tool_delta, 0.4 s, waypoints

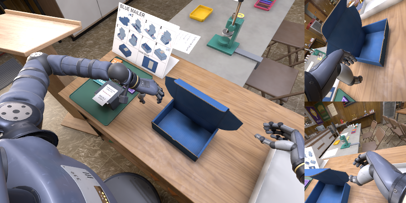R 351 549 213, -54 57 62, 75 0 66, 37, tips 15 21 125, 21 73 125, 4 73 125, -12 73 121, -27 75 110. L -33 654 408, 3 100 3, -100 3 -4, 52, tips 15 -13 124, 21 -81 125, 4 -80 125, -12 -80 122, -28 -83 109. Base. Camera 794, -4 85 53, 100 4 0

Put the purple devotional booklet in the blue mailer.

R500500500500500500499t500500500i500499500m500499500r500500500l500500500 L500500500500500500544t500546485i500455485m500456487r500461490l497471487 B500500500
